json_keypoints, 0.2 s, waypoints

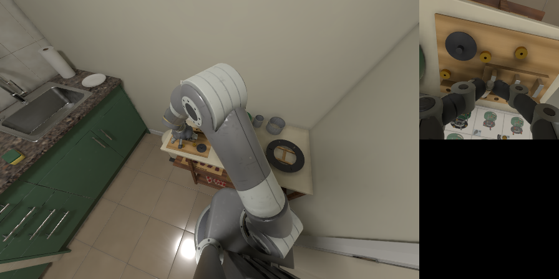R 448 417 967, 27 -3 -96, -11 99 -6, 6, tips 0 -16 175, 30 98 175, 0 14 178, -30 108 170. Base. Camera 8 173 1710, 53 12 -84, 23 -97 0
{"arm": {"points": [415.8, 420.2, 1082.8, 449.4, 403.6, 968.0, 446.5, 429.9, 966.4], "thumb": [0.0, -16.2, 175.3], "index": [30.3, 98.1, 175.2], "middle": [0.0, 13.6, 177.9], "ring": [-30.3, 108.0, 170.0]}, "base": [0.0, 0.0, 0.000]}

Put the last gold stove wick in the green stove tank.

{"arm": {"points": [445.4, 386.0, 1105.7, 460.7, 369.8, 987.4, 458.0, 389.6, 986.0], "thumb": [0.0, -8.5, 172.5], "index": [30.3, 97.0, 175.2], "middle": [0.0, 2.9, 173.6], "ring": [-30.3, 103.0, 173.0]}, "base": [-0.1, 0.0, 0.000]}
